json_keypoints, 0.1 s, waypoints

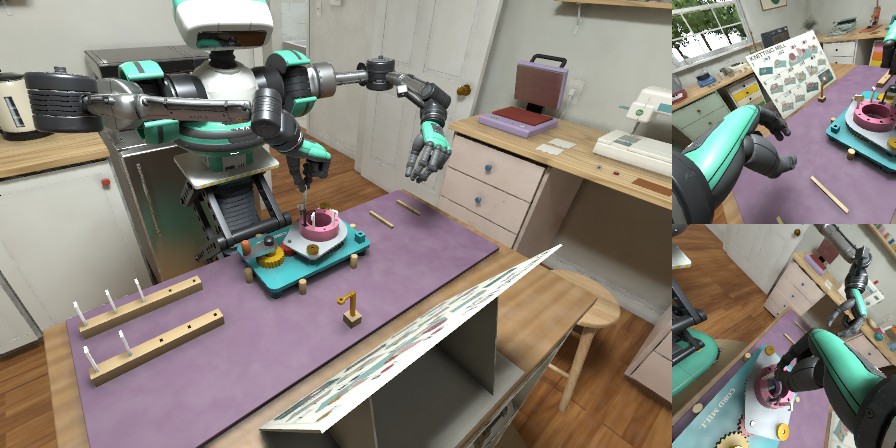R 429 -3 181, -4 3 -100, -21 98 4, 0, tips 16 40 124, 17 54 126, 7 44 65, -10 43 57, -22 42 52. L 519 253 177, 1 -47 -88, -88 41 -23, 31, tips 15 -24 124, 23 -69 125, 6 -70 125, -10 -40 66, -22 -39 60. Base. Camera 1005 -380 558, -64 52 -57, 61 79 4
{"right": {"points": [434.1, -7.1, 301.1, 431.0, -12.9, 180.9, 426.8, 6.6, 181.7], "thumb": [16.2, 40.1, 124.2], "index": [17.1, 54.4, 126.1], "middle": [6.5, 44.5, 64.7], "ring": [-9.7, 42.7, 57.0], "little": [-22.0, 41.6, 51.9]}, "left": {"points": [517.8, 309.8, 283.1, 496.4, 263.7, 171.5, 541.1, 242.9, 183.1], "thumb": [15.1, -24.0, 124.3], "index": [23.4, -69.5, 125.1], "middle": [6.0, -69.7, 125.1], "ring": [-10.2, -40.0, 65.9], "little": [-21.6, -38.6, 59.6]}, "base": [0.0, 0.0, 0.000]}

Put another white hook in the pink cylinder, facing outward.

{"right": {"points": [433.5, -12.9, 300.7, 431.0, -13.0, 180.3, 426.3, 6.4, 182.1], "thumb": [18.1, 48.4, 121.4], "index": [17.2, 46.0, 123.3], "middle": [6.5, 44.5, 64.6], "ring": [-9.8, 42.9, 57.0], "little": [-21.0, 39.9, 53.4]}, "left": {"points": [518.2, 309.6, 283.2, 496.8, 263.5, 171.6, 541.5, 242.7, 183.1], "thumb": [15.3, -24.1, 124.3], "index": [23.4, -70.4, 125.1], "middle": [6.2, -70.3, 125.1], "ring": [-10.3, -40.8, 66.3], "little": [-21.3, -38.6, 59.7]}, "base": [0.0, 0.1, 0.000]}
